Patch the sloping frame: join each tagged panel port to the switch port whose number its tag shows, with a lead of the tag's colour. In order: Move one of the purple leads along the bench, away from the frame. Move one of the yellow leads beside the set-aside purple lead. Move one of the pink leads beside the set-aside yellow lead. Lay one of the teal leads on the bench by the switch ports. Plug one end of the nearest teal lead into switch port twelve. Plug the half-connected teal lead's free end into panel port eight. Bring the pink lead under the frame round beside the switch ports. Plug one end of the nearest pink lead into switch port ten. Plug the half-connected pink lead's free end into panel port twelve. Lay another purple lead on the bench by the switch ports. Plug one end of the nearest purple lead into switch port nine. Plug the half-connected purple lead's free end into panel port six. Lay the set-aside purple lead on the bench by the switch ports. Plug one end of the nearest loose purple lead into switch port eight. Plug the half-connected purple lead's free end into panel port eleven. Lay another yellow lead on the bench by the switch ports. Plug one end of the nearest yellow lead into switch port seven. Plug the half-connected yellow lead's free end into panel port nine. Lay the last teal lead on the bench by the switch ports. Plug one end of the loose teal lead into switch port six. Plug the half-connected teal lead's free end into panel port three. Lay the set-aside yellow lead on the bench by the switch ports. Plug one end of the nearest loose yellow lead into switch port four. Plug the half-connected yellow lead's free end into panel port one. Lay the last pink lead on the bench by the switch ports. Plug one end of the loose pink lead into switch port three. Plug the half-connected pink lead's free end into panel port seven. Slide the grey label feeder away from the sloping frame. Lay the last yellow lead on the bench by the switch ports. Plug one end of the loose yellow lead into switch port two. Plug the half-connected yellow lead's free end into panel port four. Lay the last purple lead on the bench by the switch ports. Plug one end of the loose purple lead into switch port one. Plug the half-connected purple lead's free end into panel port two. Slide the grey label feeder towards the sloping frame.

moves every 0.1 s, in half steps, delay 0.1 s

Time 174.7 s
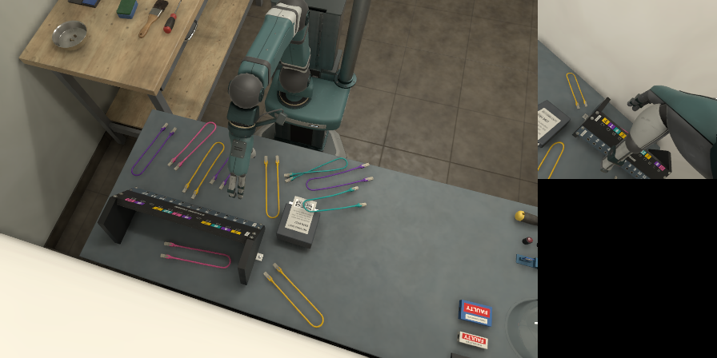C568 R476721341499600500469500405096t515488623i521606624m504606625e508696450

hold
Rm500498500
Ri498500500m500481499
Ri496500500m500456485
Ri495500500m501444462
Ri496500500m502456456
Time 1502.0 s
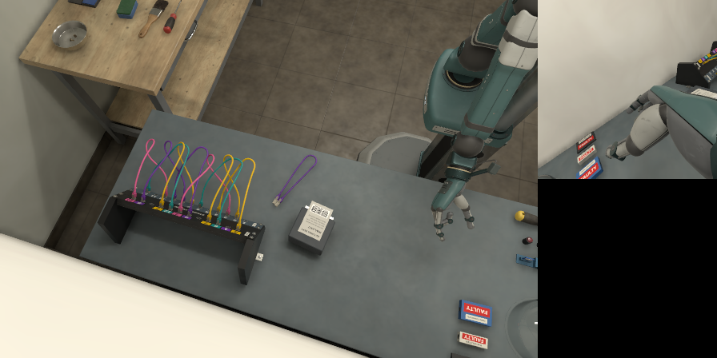C568 R613750310532549419407501464047t515504625i515588626m507544574e641656413

R406534553497524499500t500513500i500490500
R394538561496526500500t500511500i500490500
R388540564496528500500t500509500i500488500
R387540564496528500500t500509500i500488500
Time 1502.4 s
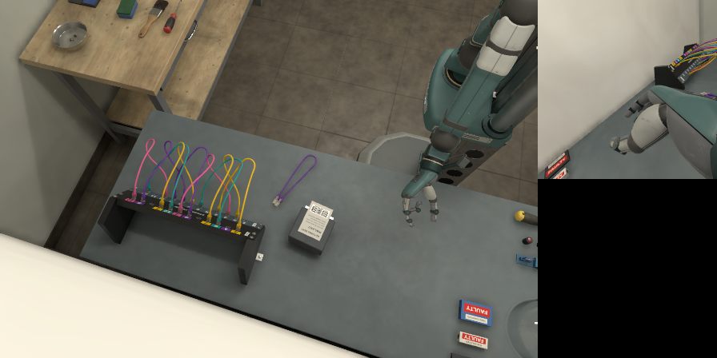C568 R594757320518547414402501480028t515517625i515576626m507544574e634658411

R385542565497530499500t500509500i500493500
R385540565496528500500t500501499i500495499
R382540564496528500500t500506498i501492498m500500498
R383540566496528500500t500502499i500497499m499500500
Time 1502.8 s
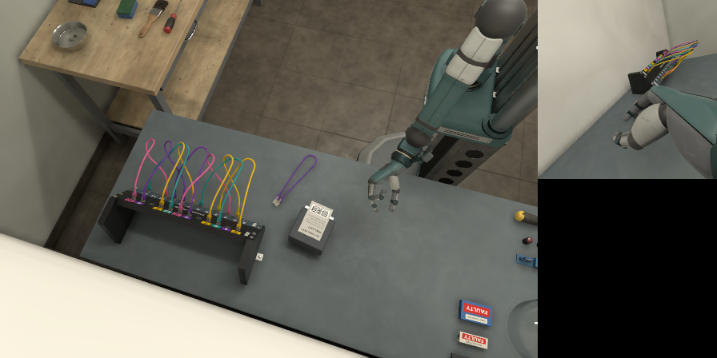C568 R573765331503544410400502498015t515525625i515567626m507544574e622663408

R383542566496528502500t500507499i501494499m500500499
R383540566496526502500t500510498i501492498m500500497
R385540565496526502500t501511498i502490497
R385540565496526500500t500497501i499506501m500500502
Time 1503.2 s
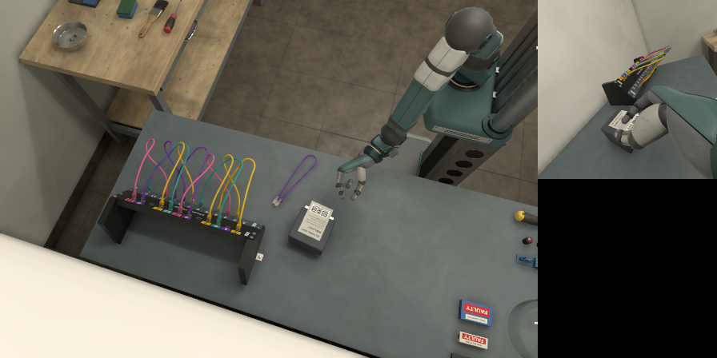C568 R546774345484542411402501519003t515533623i516557624m506544572e608671407

R386542567496524500500m500500502
R384540568496524502500
R383540566496522502500m500500501
R385540565496522502500
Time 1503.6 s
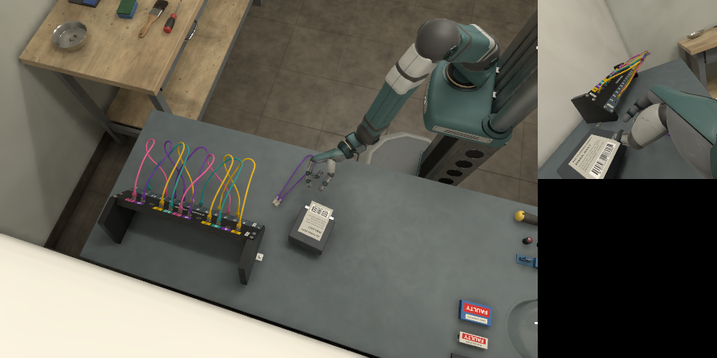C568 R522782357469539413406502535011t515528624i515565625m507544573e595681409

R388542564496520502500
R408552554496516502500
R442568536499510503500
R472570520
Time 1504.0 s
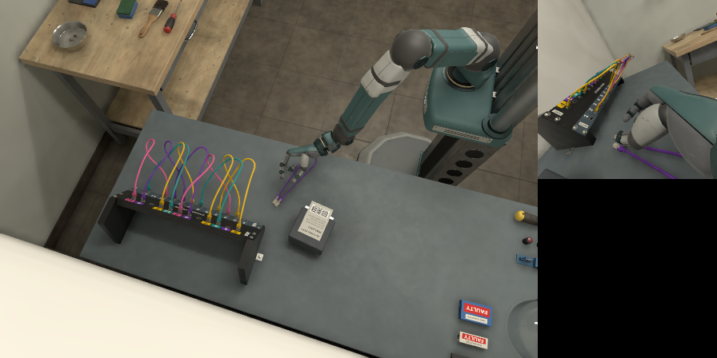C568 R502792368458536417411502546012t515527624i515565625m507544574e583693413

R489556510500502500500
R496534506
R499514503
hold
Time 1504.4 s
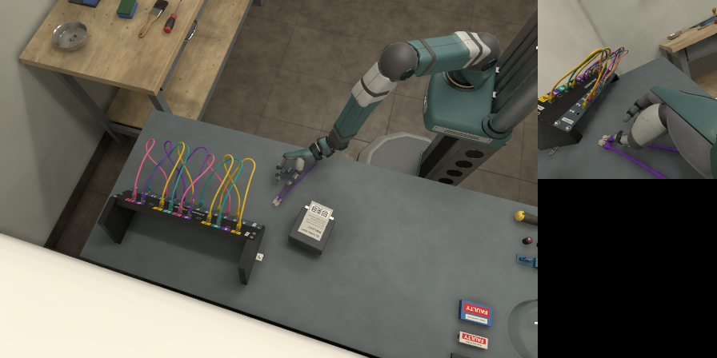C568 R500802369457536417412502547012t515527624i515565625m507544574e578704413

R500500500
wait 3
R502510499
R502520499
R502528499
